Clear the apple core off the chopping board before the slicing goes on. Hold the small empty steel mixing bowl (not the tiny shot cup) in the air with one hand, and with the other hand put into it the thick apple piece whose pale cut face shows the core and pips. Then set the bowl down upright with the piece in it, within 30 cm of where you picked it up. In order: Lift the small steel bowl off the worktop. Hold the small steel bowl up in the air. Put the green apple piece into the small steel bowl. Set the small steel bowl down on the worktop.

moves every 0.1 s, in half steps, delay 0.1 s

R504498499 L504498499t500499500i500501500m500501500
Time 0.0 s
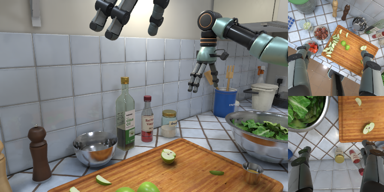C514 R560538446500600500422500437126t500425646i512574647m488574647e616506396 L498494331462590521541496591126t500575645i512426647m488426647e527426241

L500504500502498499500t500491500i500509500m500509500
L497512503507494496500t500488500i500512500m500512500
L490524508511490490500t500489500i500511500m500511500
L480536511516486484500t500491500i500511500m500511500
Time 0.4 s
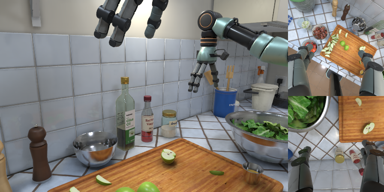C514 R560538446500600500422500437126t500425646i512574647m488574647e616506396 L497496332464590523538492592113t500566646i512436647m488436647e525429240

L477544514519484481500t500493500i500511500m500511500
L478548518521482481500t500494500i500511500m500511500
L480550521521480481500t500494500i500511500m500511500
L478554524521478481500t500494500i500511500m500511500e488590508
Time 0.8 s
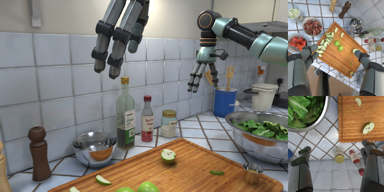C514 R559538446500600500422500437126t500425646i512574647m488574647e616506396 L491506336473591532524474593092t500557646i512448647m488448647e517455238

L480550523520478483500t500493500i500511500m500511500e494604513
L483550525518480484500t500492500i500512500m500512500
L485546524516482484500t500491500i500512500m500512500
L482548529518480484500t500491500i500512500m500512500
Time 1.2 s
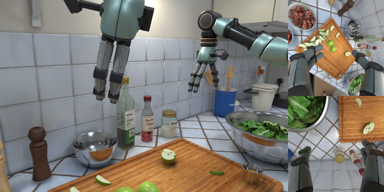C514 R560538446500600500422500437126t500425646i512574647m488574647e616506396 L487517342480589541506459591071t500549646i512461647m488461647e515478241

L481556538519476481500t500491500i500512500m500512500
L481560546519474479500t500491500i500506500m500506500
L483558552517474480500t500489500i500506500m500506500
L483560558515474481500t500488500i500504500m500504500
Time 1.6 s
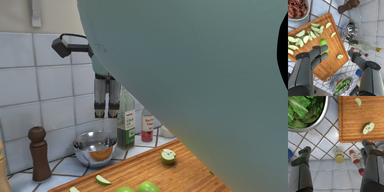C514 R559538446500600500422500437126t500425646i512574647m488574647e616506396 L482529351485585550484448584049t500538646i512472647m488472647e519502251

L484562562514474479500t500488500
L486560566512472479500t500493498i500507498m500507498
L487562571512472479500t500497500i500501500m500501500
L491562576510472480500t500498500
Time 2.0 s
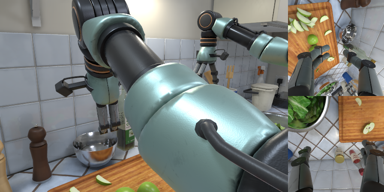C514 R559538446500600500422500437126t500425646i512574647m488574647e616506396 L478542365488582555459445573032t500526645i512478646m488478646e526521269

L493562582508470479500
L495560588508470479500t500499500
L497560587506470479500
L499560589505470482500
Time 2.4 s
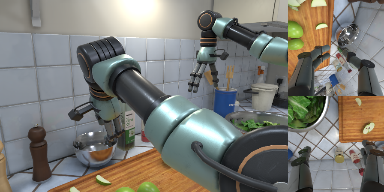C514 R559538446500600500422500437126t500425646i512574647m488574647e616506396 L476556383490581558437450559032t500525646i512476647m488476647e534529290

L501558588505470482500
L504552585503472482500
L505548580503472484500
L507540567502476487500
